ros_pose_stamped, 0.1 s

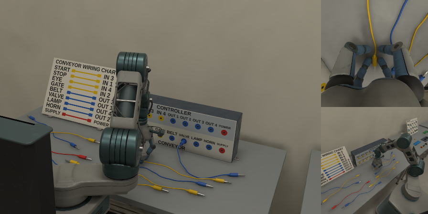R 516 -36 819, 0 0 -100, -66 75 0, 34, tips 0 -26 158, 27 0 158, 0 27 157, -26 0 157. Base. Camera -749 -604 1625, 86 33 -38, 37 -93 5
pose: {position: {x: 0.5161, y: -0.0364, z: 0.8187}, orientation: {x: 0.355, y: -0.935, z: -0.001, w: 0.002}}
gripper: {position: 0.0342}
thumb: {thumb_x: 0.0000, thumb_y: -0.0265, thumb_z: 0.1576}
index: {index_x: 0.0266, index_y: 0.0000, index_z: 0.1575}
middle: {middle_x: 0.0000, middle_y: 0.0268, middle_z: 0.1573}
ring: {ring_x: -0.0259, ring_y: 0.0000, ring_z: 0.1572}
base: {forward: 0.0000, left: 0.0000, turn_left: 0.000}

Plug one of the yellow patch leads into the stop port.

pose: {position: {x: 0.5162, y: -0.0363, z: 0.8192}, orientation: {x: 0.354, y: -0.935, z: -0.001, w: 0.001}}
gripper: {position: 0.0293}
index: {index_x: 0.0266, index_y: 0.0000, index_z: 0.1574}
middle: {middle_x: 0.0000, middle_y: 0.0198, middle_z: 0.1583}
ring: {ring_x: -0.0189, ring_y: 0.0000, ring_z: 0.1582}
base: {forward: 0.0002, left: 0.0000, turn_left: 0.000}
